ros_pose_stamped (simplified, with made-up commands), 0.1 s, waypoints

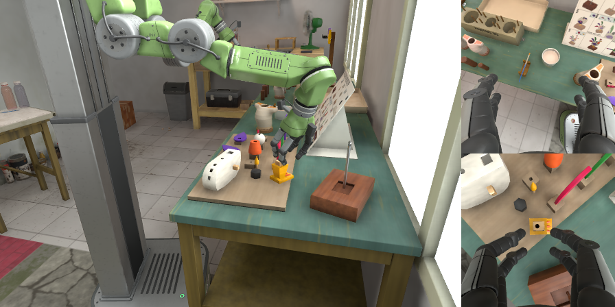R 530 -187 110, -19 28 -94, 81 59 1, 39, tips 18 -28 147, 18 28 147, -18 28 147, -18 -28 147. L 409 551 300, 57 2 -82, 4 -100 0, 126, tips 18 74 147, 18 -74 147, -18 -74 147, -18 74 147. Base. Camera 399 -1003 490, -4 91 -41, 100 2 -4
right_pose: {position: {x: 0.5305, y: -0.1868, z: 0.1102}, orientation: {x: -0.444, y: -0.879, z: -0.081, w: 0.151}}
right_gripper: {position: 0.0391}
right_thumb: {thumb_x: 0.0184, thumb_y: -0.0275, thumb_z: 0.1467}
right_index: {index_x: 0.0184, index_y: 0.0276, index_z: 0.1467}
right_middle: {middle_x: -0.0184, middle_y: 0.0276, middle_z: 0.1467}
right_ring: {ring_x: -0.0184, ring_y: -0.0276, ring_z: 0.1467}
left_pose: {position: {x: 0.4089, y: 0.5510, z: 0.3002}, orientation: {x: -0.954, y: -0.019, z: -0.300, w: 0.007}}
left_gripper: {position: 0.1261}
left_thumb: {thumb_x: 0.0184, thumb_y: 0.0740, thumb_z: 0.1466}
left_index: {index_x: 0.0184, index_y: -0.0741, index_z: 0.1465}
left_middle: {middle_x: -0.0184, middle_y: -0.0741, middle_z: 0.1465}
left_ring: {ring_x: -0.0184, ring_y: 0.0741, ring_z: 0.1465}
base: {forward: 0.0000, left: 0.0000, turn_left: 0.000}

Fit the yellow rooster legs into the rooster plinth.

right_pose: {position: {x: 0.5305, y: -0.1862, z: 0.1114}, orientation: {x: -0.445, y: -0.879, z: -0.082, w: 0.150}}
right_gripper: {position: 0.0393}
right_thumb: {thumb_x: 0.0184, thumb_y: -0.0280, thumb_z: 0.1459}
right_index: {index_x: 0.0184, index_y: 0.0280, index_z: 0.1463}
right_middle: {middle_x: -0.0184, middle_y: 0.0280, middle_z: 0.1463}
right_ring: {ring_x: -0.0184, ring_y: -0.0280, ring_z: 0.1463}
left_pose: {position: {x: 0.4099, y: 0.5511, z: 0.2998}, orientation: {x: -0.953, y: -0.020, z: -0.303, w: 0.002}}
base: {forward: -0.0005, left: -0.0001, turn_left: 0.000}
